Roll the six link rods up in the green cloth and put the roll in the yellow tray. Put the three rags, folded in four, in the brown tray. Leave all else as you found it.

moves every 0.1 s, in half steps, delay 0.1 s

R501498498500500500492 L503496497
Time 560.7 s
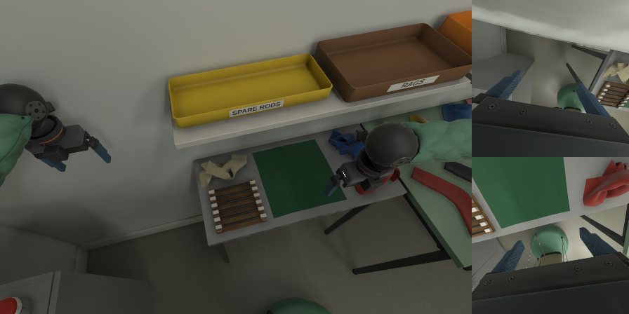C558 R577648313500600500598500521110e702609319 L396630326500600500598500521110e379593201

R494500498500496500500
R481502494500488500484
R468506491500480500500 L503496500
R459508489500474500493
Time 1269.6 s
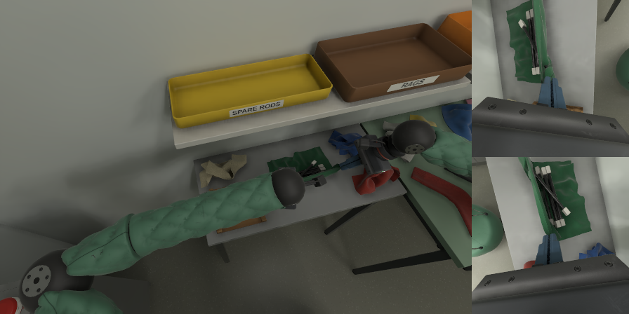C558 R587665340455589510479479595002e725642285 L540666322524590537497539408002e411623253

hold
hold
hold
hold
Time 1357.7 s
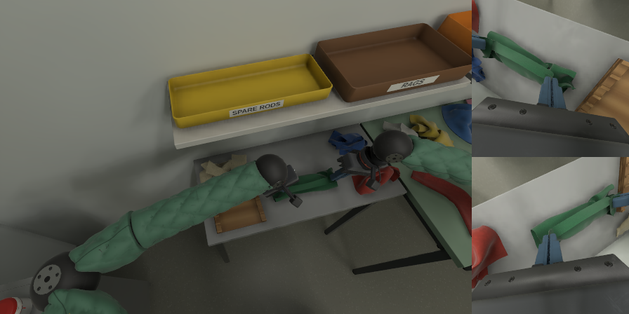C558 R582675334461592503408461490002e720642290 L539676325533593518412537470002e411629253

hold
hold
R500498494501498498500 L500498494504502501500
R501500490504498498500 L501500490506502502500
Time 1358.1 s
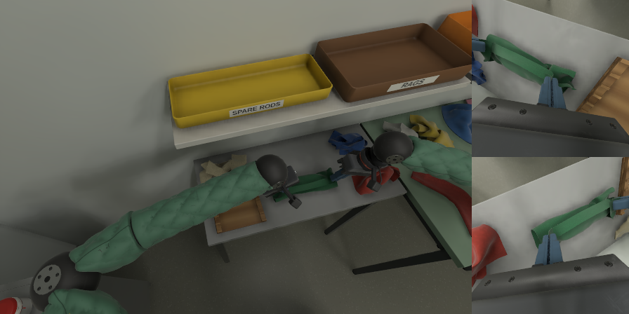C558 R582675334461592503408461489002e720642290 L539676325533593518412537471002e411629253

R502500486508498499500 L502502486507502504500
R503502484508498499500 L500502484507502504500
R503502484510498498500 L502502483509502505500
R500504484510498498500 L500504484509502505500
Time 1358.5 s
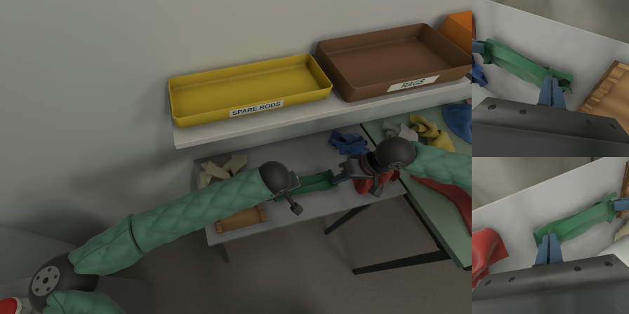C558 R583676332461592507408463486002e722642288 L540677323531592522410537475002e411629252

R500504484511498499500 L503504484509502505500
R502504483511498499500 L502504486509502505500
R505504485511498499500 L502504486509502505500
R503506487511498499500 L500506484509502505500
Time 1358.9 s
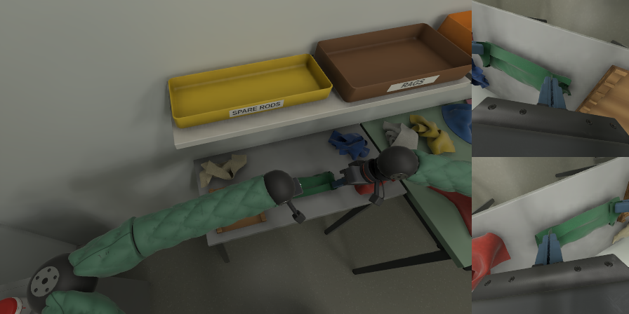C558 R583678329462591514408465482002e724642287 L540678320528592528409535478002e411628252

R501506490511500499500 L500508487509500505500
R499506489511502499500 L501508490510500506500
R501508490511502499500 L501508490512498505500
R502510491511504499500 L499508492512496505500
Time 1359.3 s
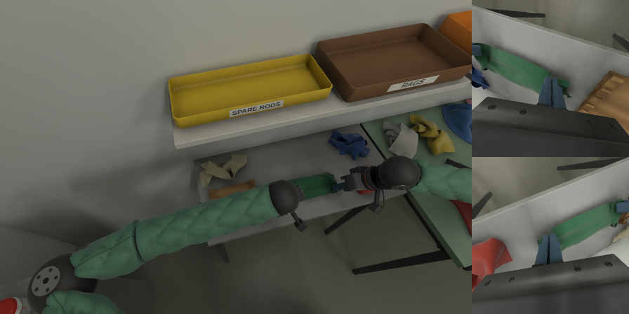C558 R584680327462590522408467479002e726643284 L541680318524590535407533481002e410629252

R501512493513504500500 L499510492512496505500
R501512493513504500500 L499510492512496505500
R499510492511504499500 L499510492510496504500
R501506493510504501500e501502498 L499508492510496504500e504504501
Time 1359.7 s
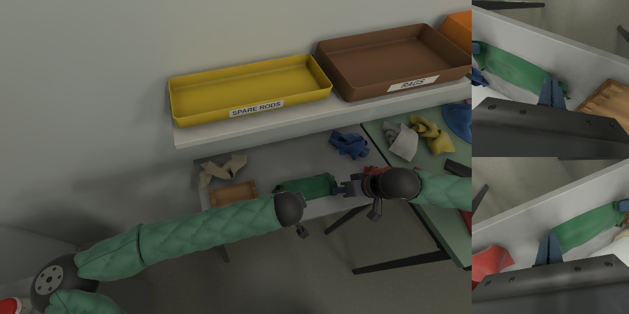C558 R584683325463588531407468479002e727645283 L541683316520588543407531480002e411630252

R500506494508504499500 L498506496507496504500
R501504496507504501500 L498504496505496504500
L498502496503498503500
L500500497
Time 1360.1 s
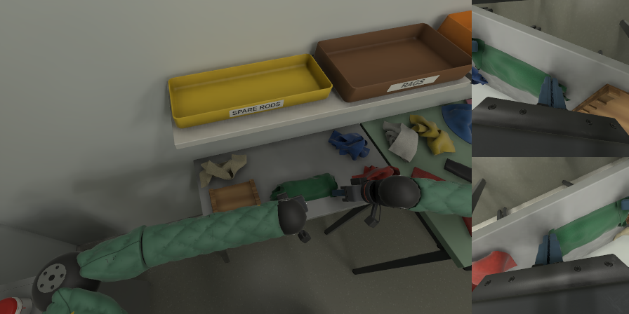C558 R584684325463586536407469480002e727645282 L541684316518587547407530479002e411630253

hold
hold
hold
hold
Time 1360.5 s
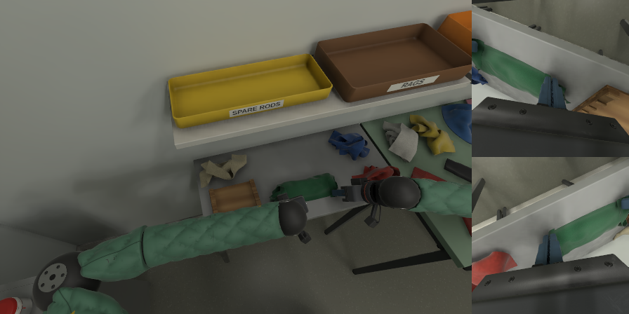C558 R584684325463586536407468480002e728645282 L541684316517586547407530479002e411630253

hold
hold
hold
hold
hold
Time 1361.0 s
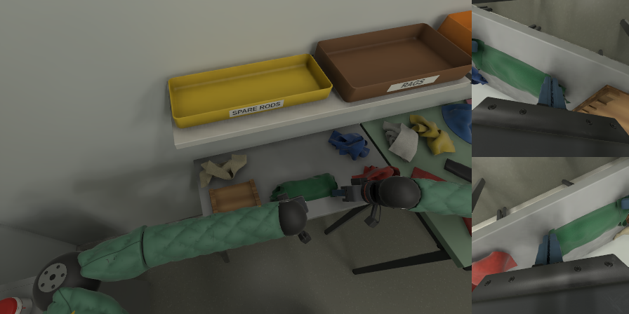C558 R584684325463586536407468480002e728645282 L541684316517586547407530479002e411630253

hold
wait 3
R500498497501500498510 L498498499500500500510
R500498497501500498507 L498500499500500500507
R498498499
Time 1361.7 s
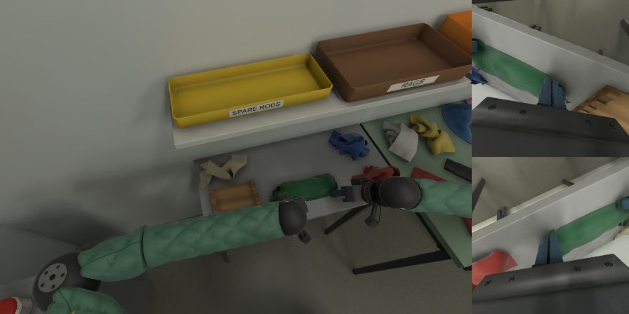C558 R584684325463586536407469480012e728645282 L541684316517586547407530479004e411630253

hold
hold
hold
R500498497500500500508 L498498499500500500508
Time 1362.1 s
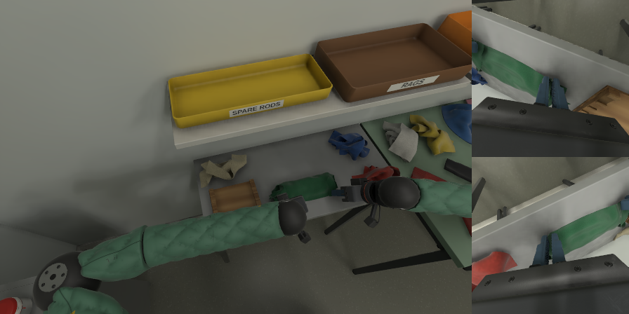C558 R584684325464586536407469480008e727645282 L541685316517586547407530479008e411630253

hold
R498498499
L497498497
L497498497
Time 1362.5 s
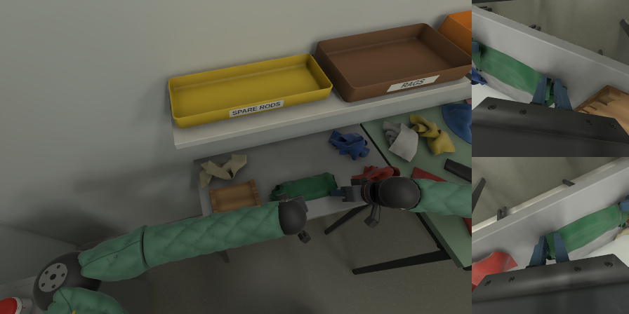C558 R584684325463586536407469480016e728645282 L541685316517587547407530479016e411630253

R501494498 L497496497500500500503
R503490497497502500504 L497492495498498499504
R504484495496502502500 L495486493497498497500
R504478493494504500506 L497478492495496496500
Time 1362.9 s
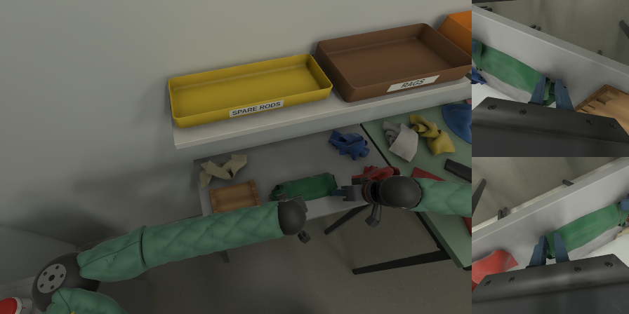C558 R585683325463586535407468481017e728645282 L540683315518587546407531478020e411630252

R505474491494504500500 L495474490495494496500
R505474491493506502500 L496474489494494495505
R505476494493506502500 L495478490494496495500
R504478495494504500500 L497480492495496496500
